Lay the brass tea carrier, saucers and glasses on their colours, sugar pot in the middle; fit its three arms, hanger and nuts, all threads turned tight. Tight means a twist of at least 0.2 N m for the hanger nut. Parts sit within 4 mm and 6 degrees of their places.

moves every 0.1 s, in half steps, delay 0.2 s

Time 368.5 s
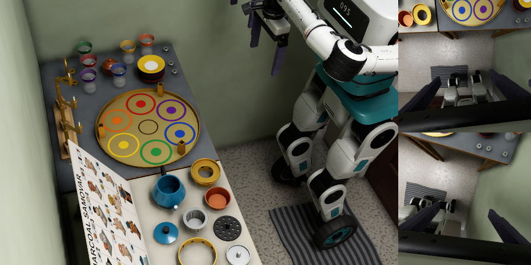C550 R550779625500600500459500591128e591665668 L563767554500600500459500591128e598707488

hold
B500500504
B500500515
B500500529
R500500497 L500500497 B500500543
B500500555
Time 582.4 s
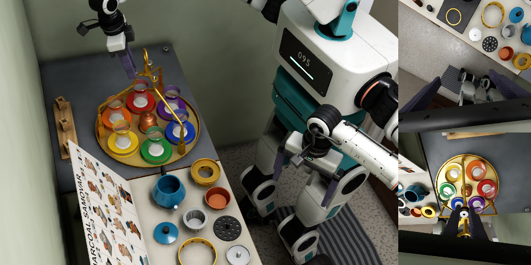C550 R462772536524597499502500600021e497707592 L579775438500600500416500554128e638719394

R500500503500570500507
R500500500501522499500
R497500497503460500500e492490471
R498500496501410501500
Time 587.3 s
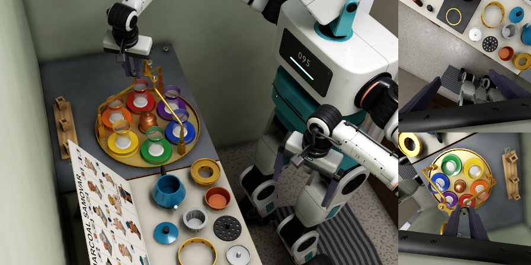C550 R463772535506597523403500524021e497706585 L579775438500600500416500554128e638719394

R496502502500614500500
R496502504500614500500e504504528
R497502503500612500500
R499502504500612500500e510498548
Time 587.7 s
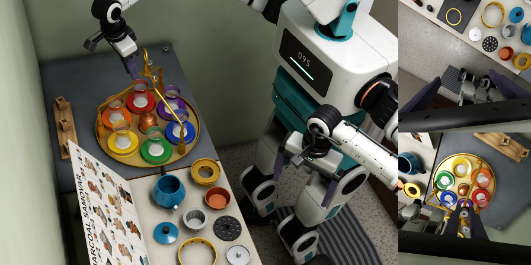C550 R463772535522597511452500588021e496707585 L579775438500600500416500554128e638719394

R499502504501612501500
R500502503501614501500
R500502503500606500510e522500564
R500500503500568500507
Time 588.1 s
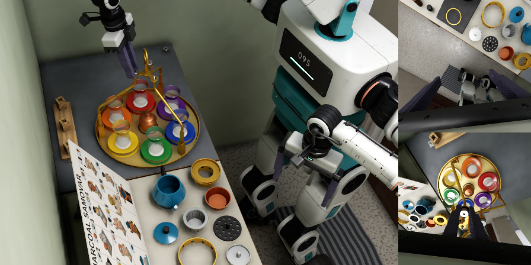C550 R463772536521597489544500590021e499708598 L579775438500600500416500554128e638719394

R500500500500522500500
R499500499500462500500
R498500496500412500500
R498500496500390500500e480496434
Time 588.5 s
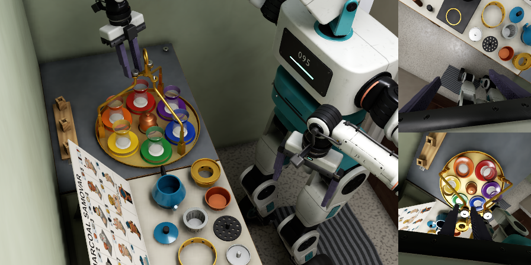C550 R463772537518597484565500576028e501707603 L579775438500600500416500554128e638719394

R498500496501386501500
R501500496501386501500
R503502497500386500500e493496455
R503500497500386500500
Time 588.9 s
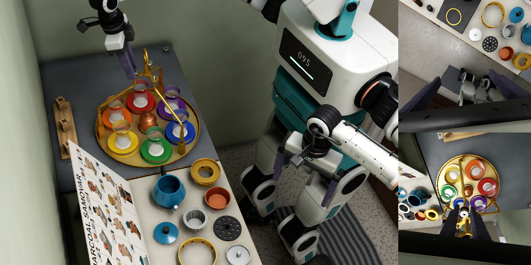C550 R462772536524597502490500599028e497707591 L579775438500600500416500554128e638719394

R501498499500388500500
R503500500500388500500e501492493
R503500497500394500472
R501498499500430500500
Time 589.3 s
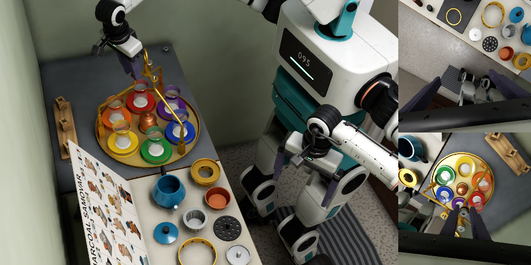C550 R463772535514597519418501558028e496707584 L579775438500600500416500554128e638719394

R500500500500478500500
R499502501500540500500
R496502502500590500500e498502493
R496502502500610500500
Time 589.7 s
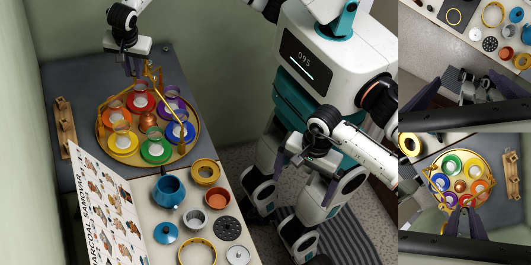C550 R463772535506597523403500524021e496706585 L579775438500600500416500554128e638719394

R496502502500612500500
R497502503500612500500e504504525
R497502503500614500500
R499500504501614501500
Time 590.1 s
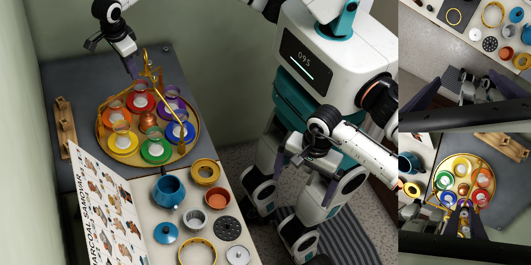C550 R463772535522597512451501587021e496707585 L579775438500600500416500554128e638719394

R499500504501612501500e514498558
R500500503500612500500
R500502503500606500510
R500502500500570500507
